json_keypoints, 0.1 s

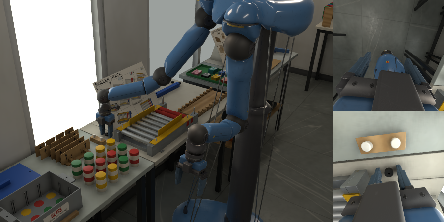R 590 -262 17, 0 1 -100, 74 -67 -1, 44. L 302 402 147, 13 11 -99, 64 -77 0, 94. Base. Camera 623 1502 1081, -18 -87 -47, -98 19 2
{"right": {"points": [590.0, -263.4, 136.9, 566.0, -240.5, 17.2, 613.4, -283.8, 16.6]}, "left": {"points": [286.1, 388.6, 265.5, 338.0, 357.5, 147.2, 265.5, 445.5, 147.2]}, "base": [0.0, 0.0, 0.000]}

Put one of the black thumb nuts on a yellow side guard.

{"right": {"points": [590.1, -263.4, 137.0, 566.1, -240.5, 17.3, 613.4, -283.8, 16.7]}, "base": [-0.1, 0.1, 0.001]}
